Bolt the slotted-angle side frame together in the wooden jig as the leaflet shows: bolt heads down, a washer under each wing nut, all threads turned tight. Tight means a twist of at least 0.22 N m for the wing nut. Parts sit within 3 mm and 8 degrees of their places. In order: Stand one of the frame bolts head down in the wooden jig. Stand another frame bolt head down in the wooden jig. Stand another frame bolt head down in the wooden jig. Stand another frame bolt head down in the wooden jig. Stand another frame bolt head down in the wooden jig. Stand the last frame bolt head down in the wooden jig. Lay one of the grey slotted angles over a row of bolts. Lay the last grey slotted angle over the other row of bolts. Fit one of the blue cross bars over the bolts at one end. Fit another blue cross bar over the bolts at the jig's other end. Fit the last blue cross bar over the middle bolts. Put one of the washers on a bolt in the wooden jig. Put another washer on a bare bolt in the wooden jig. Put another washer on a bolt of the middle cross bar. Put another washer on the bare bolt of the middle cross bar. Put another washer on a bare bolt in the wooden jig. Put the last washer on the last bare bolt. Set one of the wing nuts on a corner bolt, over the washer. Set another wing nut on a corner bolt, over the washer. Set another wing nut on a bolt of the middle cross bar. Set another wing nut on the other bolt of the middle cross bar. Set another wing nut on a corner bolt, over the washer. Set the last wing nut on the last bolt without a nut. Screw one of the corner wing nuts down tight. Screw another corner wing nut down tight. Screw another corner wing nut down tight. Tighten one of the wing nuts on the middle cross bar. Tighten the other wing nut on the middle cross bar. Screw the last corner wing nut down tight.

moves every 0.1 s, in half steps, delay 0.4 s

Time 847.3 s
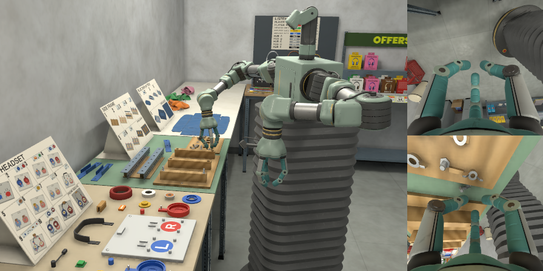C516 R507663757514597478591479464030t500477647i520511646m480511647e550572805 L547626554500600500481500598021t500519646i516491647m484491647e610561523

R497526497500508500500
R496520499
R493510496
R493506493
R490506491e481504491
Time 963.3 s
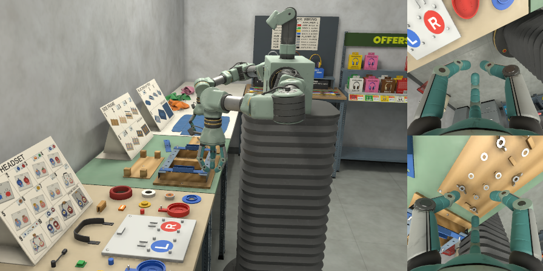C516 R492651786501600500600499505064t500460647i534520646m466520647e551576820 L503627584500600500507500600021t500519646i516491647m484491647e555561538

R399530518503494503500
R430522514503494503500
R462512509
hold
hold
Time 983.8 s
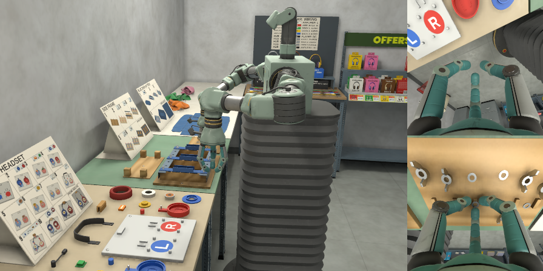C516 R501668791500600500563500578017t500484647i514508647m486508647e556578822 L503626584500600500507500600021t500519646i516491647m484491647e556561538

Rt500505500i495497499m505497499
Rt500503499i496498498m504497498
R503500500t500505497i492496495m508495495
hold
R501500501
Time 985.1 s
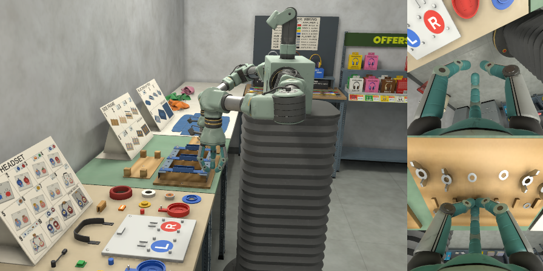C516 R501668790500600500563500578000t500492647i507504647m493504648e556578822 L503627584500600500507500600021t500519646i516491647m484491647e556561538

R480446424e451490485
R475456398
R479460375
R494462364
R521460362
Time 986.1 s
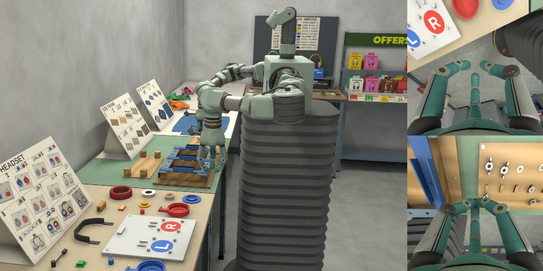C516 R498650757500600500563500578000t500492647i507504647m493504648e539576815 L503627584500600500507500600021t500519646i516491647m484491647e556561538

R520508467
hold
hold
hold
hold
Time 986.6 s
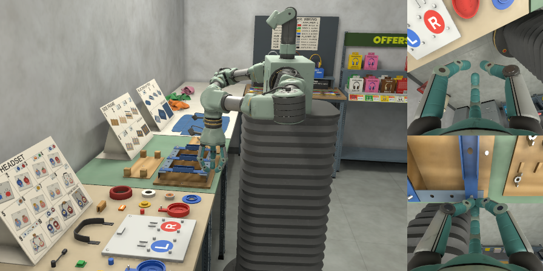C516 R508651737500600500563500578000t500492647i507504647m493504648e526582805 L503627584500600500507500600021t500519646i516491647m484491647e556561538

hold
hold
hold
R500500503
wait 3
R501506499
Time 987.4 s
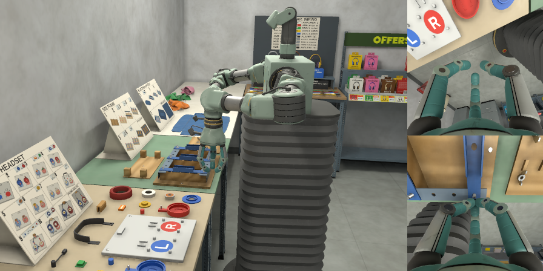C516 R509651736500600500563500578000t500492647i507504647m493504648e525583804 L503627584500600500507500600021t500519646i516491647m484491647e556561538

R501516496
R503524497
R501522499
R503514500
R501506501
hold
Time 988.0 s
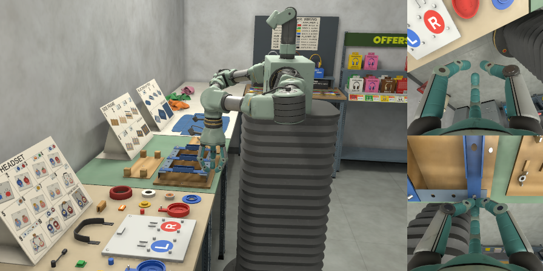C516 R509652736500600500563500578000t500492647i507504647m493504648e525584803 L503627584500600500507500600021t500519646i516491647m484491647e556561538

hold
Rt500504498i494496496m507496496
Rt500501499i497498498m503499498
Rt500497500i502501499m498501499
Rt500496500i503502499m496502499
Rt500496500
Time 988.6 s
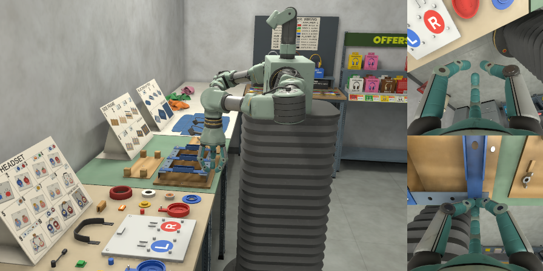C516 R509656736500600500563500578000t500492647i507504647m493504648e525585803 L503627584500600500507500600021t500519646i516491647m484491647e556561538

hold
R503486503t500495500i506503500m495503500
R502464507t500495500
R498452526
R496456551
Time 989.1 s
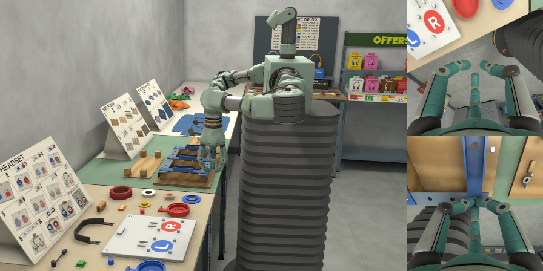C516 R509656736500600500563500578007t500488647i509505646m491505646e525586803 L503627584500600500507500600021t500519646i516491647m484491647e556561538

R495476585
R493498614
R490518635
R489530648
R489536653
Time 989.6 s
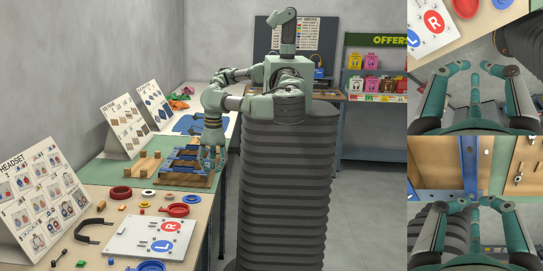C516 R508649739500600500563500578018t500483647i515508646m486508646e528581806 L503627584500600500507500600021t500519646i516491647m484491647e556561538

R488538655
R489538650
R489536645
R492530623
R493522594
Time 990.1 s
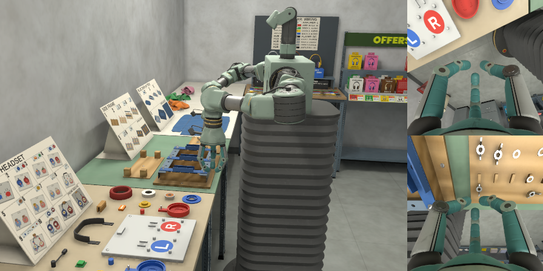C516 R505653768501600499563500578018t500483647i515508646m486508646e550575820 L503626584500600500507500600021t500519646i516491647m484491647e556561538

R495512558
R498504528
hold
R503498500
hold
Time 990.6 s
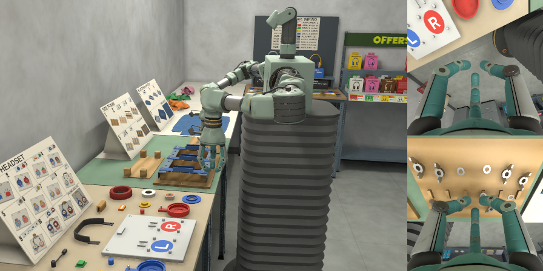C516 R503661798501600499563500578018t500483647i515508646m486508646e562573824 L503626584500600500507500600021t500519646i516491647m484491647e556561538

hold
hold
hold
R503496497
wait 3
R501512499
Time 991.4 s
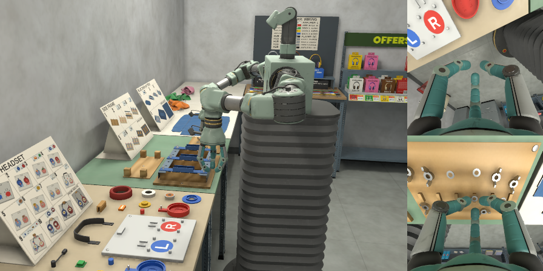C516 R502662802500600500563500578018t500483647i515508646m486508646e562573824 L503626584500600500507500600021t500519646i516491647m484491647e556561538

R501526499
R501534499e483510495
R503532497
R501520499
hold
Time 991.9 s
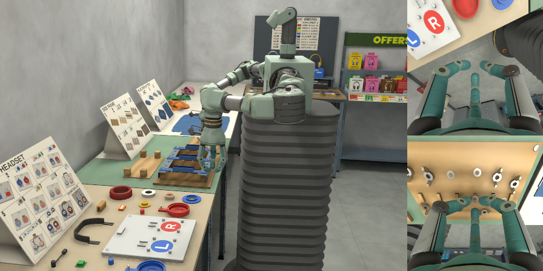C516 R503663802500600500563500578018t500483647i515508646m486508646e562573824 L503626584500600500507500600021t500519646i516491647m484491647e556561538

hold
Rt500504500i497499500m503498500
Rt500505500i496498500m504498500
Rt500505500m504498500
Rt500505500i496498500m504498500
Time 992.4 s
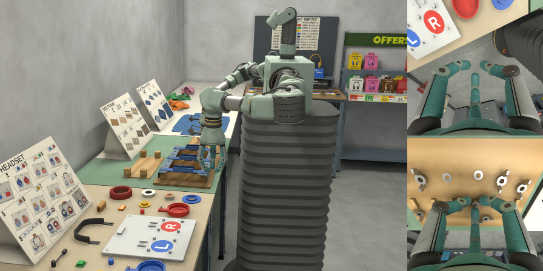C516 R503669801500600500563500578018t500483647i515508646m486508646e560575823 L503626584500600500507500600021t500519646i516491647m484491647e556561538

Rt500505500i496498500m504498500
Rt500505500i496498500m504497500
Rt500505500i496498500m504497500
Rt500504500i496498500m505497500
Rt500502499i498499499m502499499
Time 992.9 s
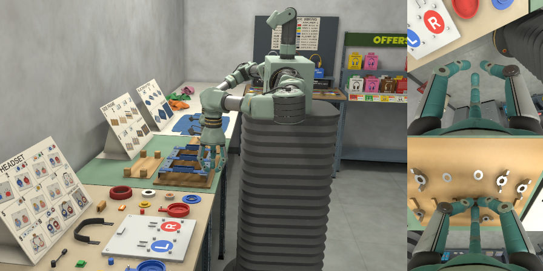C516 R503669801500600500563500578007t500489647i511506646m490506647e560575823 L503626584500600500507500600021t500519646i516491647m484491647e556561538

Rt500504497i494497496m506496496
hold
hold
R501500499i495497497
hold
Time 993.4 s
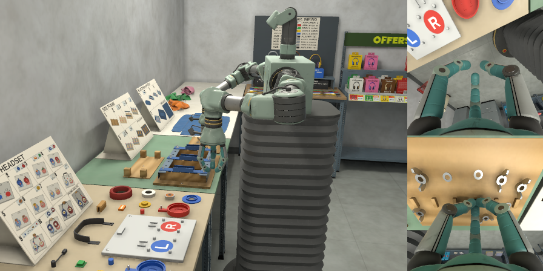C516 R503668801500600500563500578001t500493647i508505647m493504648e560575823 L503626584500600500507500600021t500519646i516491647m484491647e556561538

hold
hold
hold
hold
R501496501
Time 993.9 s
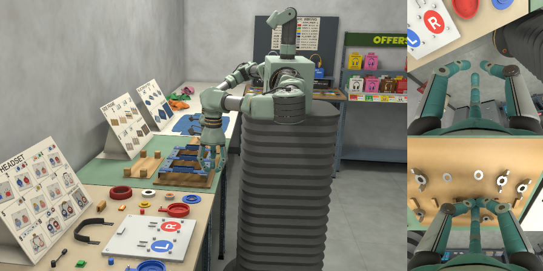C516 R503669801500600500563500578001t500493647i508505647m493504647e560575823 L503626584500600500507500600021t500519646i516491647m484491647e556561538

R501478499
R501454496
R496440478
R491438454
R483450421
R476460393
R471466370
R469466357
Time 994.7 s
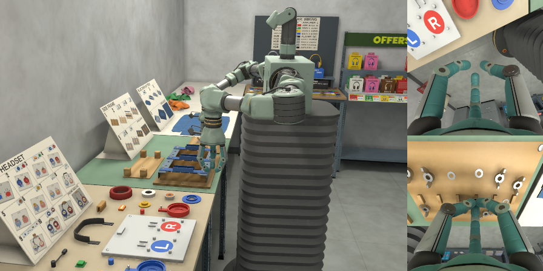C516 R502663800500600500563500578001t500493647i508505647m493504647e561573824 L503626584500600500507500600021t500519646i516491647m484491647e556561538

R468464351e390510451
R474466348e386510441
R487472346e387508434
R498478346e391518424
R513486347
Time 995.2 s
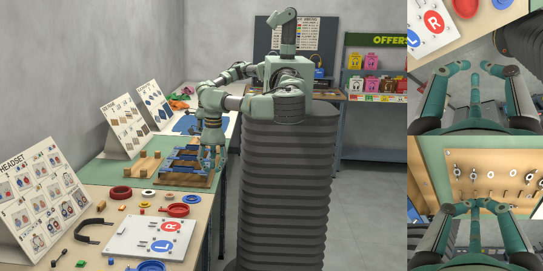C516 R497654776500600500563500578001t500493647i508505647m493504647e549574820 L503627584500600500507500600021t500519646i516491647m484491647e555561538

R525492346
R533496346
R536498348
R535506356
R531512368
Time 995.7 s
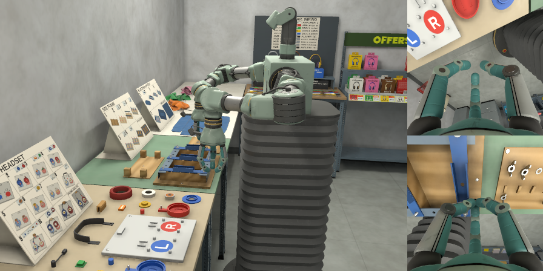C516 R494648742500600500563500578001t500493647i508505647m493504647e524577804 L503627584500600500507500600021t500519646i516491647m484491647e556561538

R527514397
R520512428
R513508463
hold
hold
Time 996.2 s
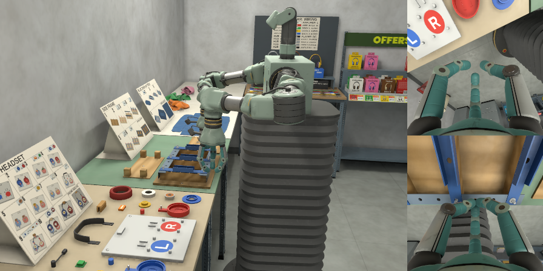C516 R501649708500600500563500578001t500493647i508505647m493504647e505585778 L503627584500600500507500600021t500519646i516491647m484491647e556561538

hold
R501498501
hold
hold
hold
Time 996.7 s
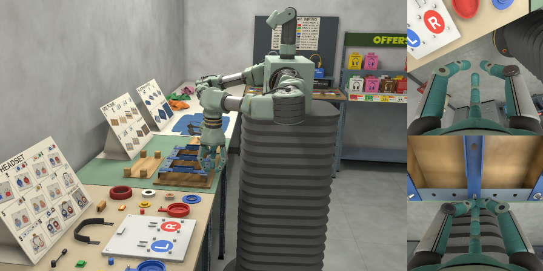C516 R503651699500600500563500578001t500493647i508505647m493504647e501588769 L503627584500600500507500600021t500519646i516491647m484491647e556561538

R502498504
hold
hold
hold
R501506499
R501516499
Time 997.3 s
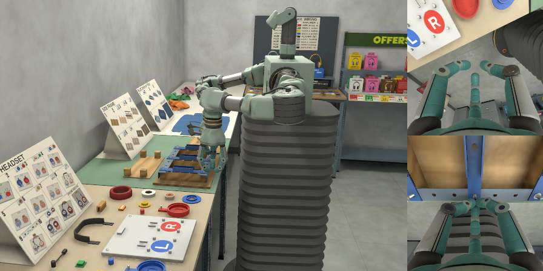C516 R503651699500600500563500578001t500493647i508505647m493504647e501588769 L503627584500600500507500600021t500519646i516491647m484491647e556561538

R501524499
R503524500
hold
R501506501
hold
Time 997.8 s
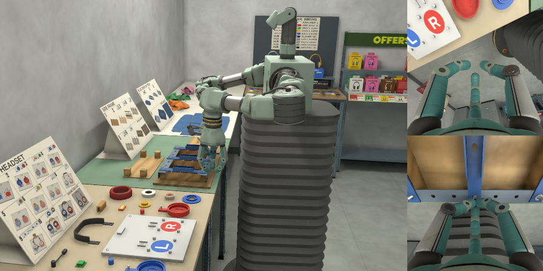C516 R503653698500600500563500578001t500493647i508505647m493504647e501589769 L503627584500600500507500600021t500519646i516491647m484491647e556561538

hold
hold
Rt500502498i496498498m504498497
Rt500498499i500500499m500500498
Rt500496500i502501500m497501499
Rt500495501m497501500
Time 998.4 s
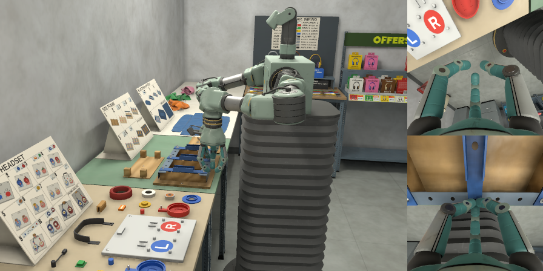C516 R503656698500600500563500578001t500493647i508505647m493504647e502591768 L503627584500600500507500600021t500519646i516491647m484491647e556561538

Rm497501501
R503494503t500495500i504502500m496503500
R503476508500502500500t500495500i505503500m495503500
R504456517
R505452542500506500500
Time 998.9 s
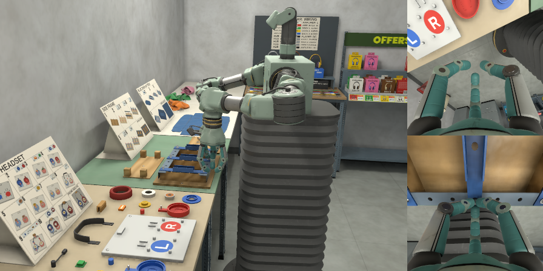C516 R503656698500600500563500578006t500489646i509505646m491505646e502591768 L503627584500600500507500600021t500519646i516491647m484491647e556561538

R509462570500508500500
R511478606500512500500
R514490630500516500500
R516496645500518500500
R518498652500518500500
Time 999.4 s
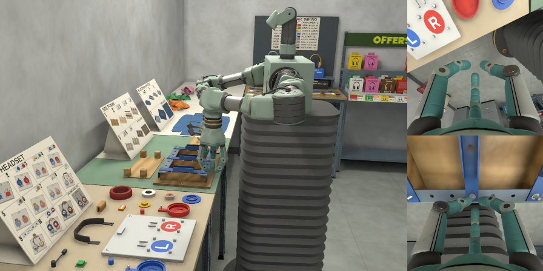C516 R503650701500600500564500577017t500483647i514508646m486508646e502587771 L503627584500600500507500600021t500519646i516491647m484491647e556561538

R518500655500518500500
R516506656500520500500
R515512655500520500500
R515518655503520500500
R515520655503518500500
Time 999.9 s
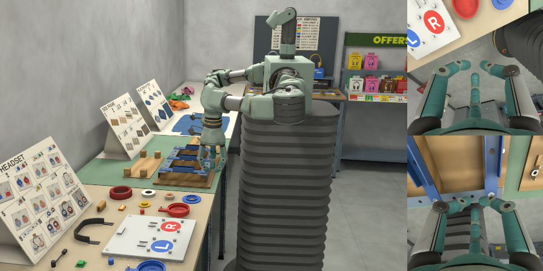C516 R505648729500600499573500569018t500483647i515509646m485508646e518582798 L503626584500600500507500600021t500519646i516491647m484491647e556561538

R515524655500518500500
R515526655500518500500
R515526655501520501500
R515526652501520501500
R516526651501518501500
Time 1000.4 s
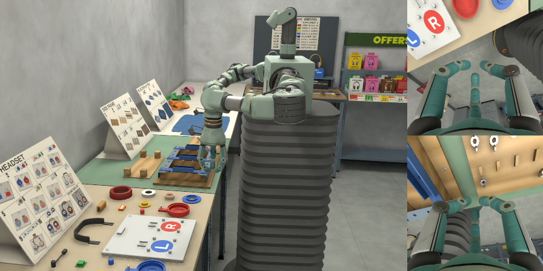C516 R508651764500600500582500557018t500483647i515509646m485508646e548576819 L503626584500600500507500600021t500519646i516491647m484491647e556561538

R514528644500518500500
R514530632500516500500
R510526604501512501500
R509518573501508501500
R504508539
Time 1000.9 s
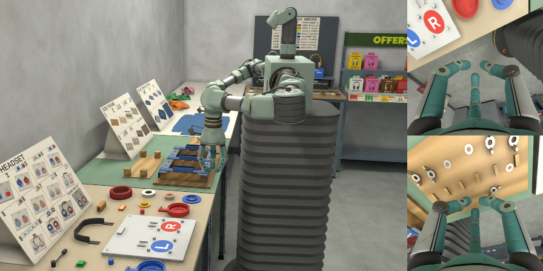C516 R511657799500600500590500544018t500483647i515509646m485508646e570571826 L503626584500600500507500600021t500519646i516491647m484491647e556561538

hold
R501498501501502501500
hold
hold
hold
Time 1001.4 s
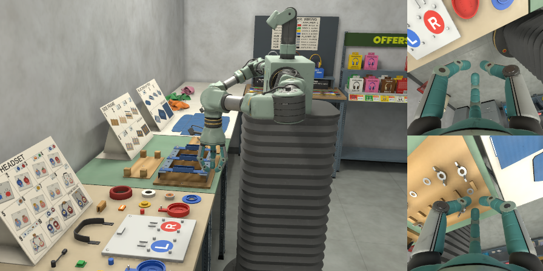C516 R513663820500600499593500536018t500483647i515509646m485508646e574570826 L503626584500600500507500600021t500519646i516491647m484491647e555561538

hold
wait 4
R503512497
R503528497
R503540497
R503538497
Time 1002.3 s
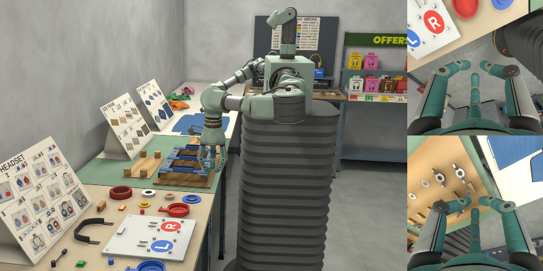C516 R513663821500600500594500535018t500483647i515509646m485508646e574570826 L503626584500600500507500600021t500519646i516491647m484491647e555561538

R511524497
R524510495
R532500494
R537500493
R537500496
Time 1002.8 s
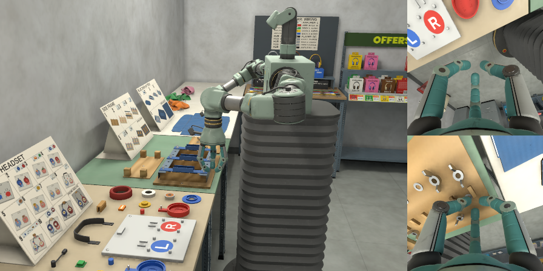C516 R513670820500600500593500536018t500483647i515509646m485508646e572572826 L503626584500600500507500600021t500519646i516491647m484491647e555561538

R534500496
R534498496
R532494494
R522474496
R511448497
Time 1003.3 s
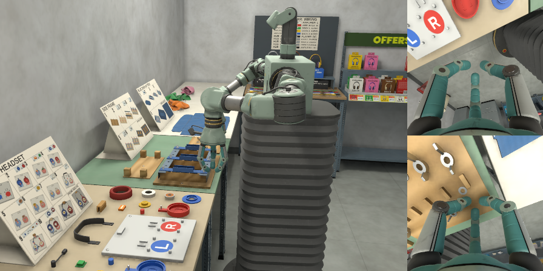C516 R519671819500600500593500536018t500483647i515509646m485508646e576571826 L503626584500600500507500600021t500519646i516491647m484491647e556561538

R503418500
R501402499
R501406499
R501426499
R503456500
